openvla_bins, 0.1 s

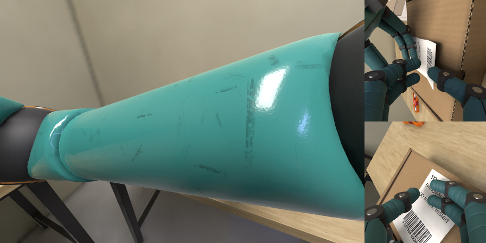R 171 -9 344, -63 37 68, 77 28 57, 12, tips 0 -16 145, 12 15 146, -12 10 145. L 151 22 268, 29 11 95, -22 97 -4, 9, tips 0 12 144, 12 -14 146, -12 -15 146. Base. Head 20 30. Camera 271, 0 -87 -50

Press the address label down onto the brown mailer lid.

128 128 128 128 128 128 73 128 128 128 128 128 128 128 128 128 128 128 127 128 128 128 20 128 130 129 128 128 128 128 128 128 128 128 128 128 128
